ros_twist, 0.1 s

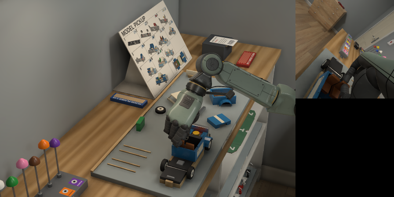R 443 350 89, 19 10 -98, -9 99 9, 0, tips 22 43 128, 25 65 131, 8 54 76, -13 51 67. Camera -189 1366 937, 51 -70 -50, -81 -59 -2

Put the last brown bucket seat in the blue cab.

twist: {linear: {x: 0.000, y: 0.000, z: 0.000}, angular: {x: 0.02, y: -0.02, z: 0.00}}
gripper: {position: 0.000}
thumb: {thumb_x: 0.000, thumb_y: 0.000, thumb_z: 0.000}
index: {index_x: 0.000, index_y: 0.000, index_z: 0.000}
middle: {middle_x: 0.000, middle_y: 0.000, middle_z: 0.000}
ring: {ring_x: 0.000, ring_y: 0.000, ring_z: 0.000}
